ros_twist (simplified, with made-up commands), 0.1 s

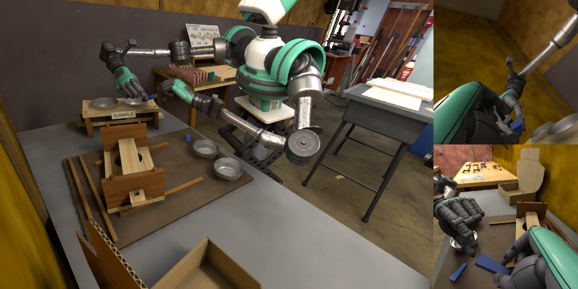R 543 -52 185, -59 22 -78, 23 97 10, 5, tips 16 30 124, 16 55 126, 6 44 66, -10 42 59, -22 41 53. L 481 -28 204, 68 -59 -44, -32 30 -90, 18, tips 15 -23 125, 15 -70 126, 6 -44 74, -10 -40 66, -22 -39 60. Base. Camera 680 763 502, -43 -72 -53, -89 45 11

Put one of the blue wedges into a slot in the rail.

right_twist: {linear: {x: 0.000, y: 0.000, z: 0.000}, angular: {x: 0.00, y: 0.00, z: 0.00}}
right_gripper: {position: 0.000}
right_thumb: {thumb_x: 0.000, thumb_y: 0.000, thumb_z: 0.000}
right_index: {index_x: 0.000, index_y: 0.000, index_z: 0.000}
right_middle: {middle_x: 0.000, middle_y: 0.000, middle_z: 0.000}
right_ring: {ring_x: 0.000, ring_y: 0.000, ring_z: 0.000}
right_little: {little_x: 0.000, little_y: 0.000, little_z: 0.000}
left_twist: {linear: {x: 0.038, y: -0.033, z: -0.020}, angular: {x: 0.00, y: 0.00, z: 0.00}}
left_gripper: {position: 0.019}
left_thumb: {thumb_x: 0.000, thumb_y: 0.000, thumb_z: 0.000}
left_index: {index_x: 0.000, index_y: 0.000, index_z: 0.000}
left_middle: {middle_x: 0.000, middle_y: 0.000, middle_z: 0.000}
left_ring: {ring_x: 0.000, ring_y: 0.000, ring_z: 0.000}
left_little: {little_x: 0.000, little_y: 0.000, little_z: 0.000}
cmd_vel: {linear: {x: 0.000, y: 0.000}, angular: {z: 0.00}}
